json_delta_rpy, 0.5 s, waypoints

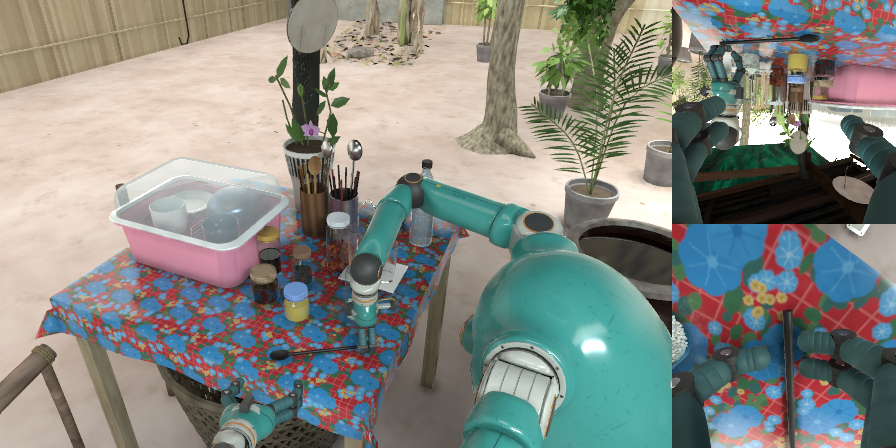R 423 -32 18, 4 -7 -100, -55 83 -8, 20, tips 0 -19 130, 12 18 130, -12 18 130. L 485 295 162, 25 -91 -34, 97 26 0, 95, tips 0 57 146, 12 -55 147, -12 -55 147. Camera 94 817 886, 37 -78 -50, -91 -42 -1

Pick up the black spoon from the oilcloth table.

{"right": {"position": {"x": -1.2, "y": 1.0, "z": -19.7}, "rotation": {"roll": 0.0, "pitch": 0.0, "yaw": -0.5}, "thumb": {"thumb_x": 0.0, "thumb_y": 0.1, "thumb_z": 0.0}, "index": {"index_x": 0.0, "index_y": 0.1, "index_z": -0.1}, "middle": {"middle_x": 0.0, "middle_y": 0.5, "middle_z": 0.2}}, "left": {"position": {"x": 0.0, "y": -0.2, "z": 0.0}, "grip": 0.76, "thumb": {"thumb_x": 0.0, "thumb_y": 0.1, "thumb_z": 0.4}, "index": {"index_x": 0.0, "index_y": -0.4, "index_z": 0.0}, "middle": {"middle_x": 0.0, "middle_y": -0.4, "middle_z": 0.0}}}
